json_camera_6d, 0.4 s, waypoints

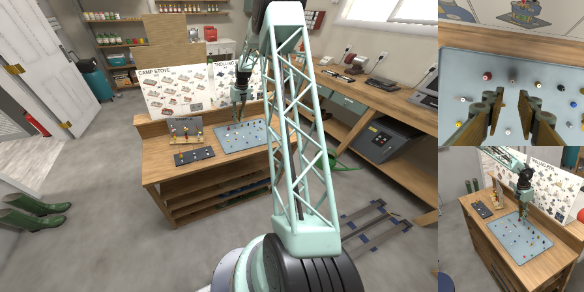R 140 -205 1104, -1 73 69, 94 -23 26, 28. Camera 1583, 0 -71 -70
{"arm": {"position": [0.140, -0.205, 1.104], "rotation": [-0.345, -0.647, 0.680, 0.939, -0.229, 0.258], "gripper": 0.028}}

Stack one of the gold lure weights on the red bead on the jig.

{"arm": {"position": [0.186, -0.206, 1.156], "rotation": [-0.344, -0.656, 0.672, 0.939, -0.240, 0.246], "gripper": 0.028}}
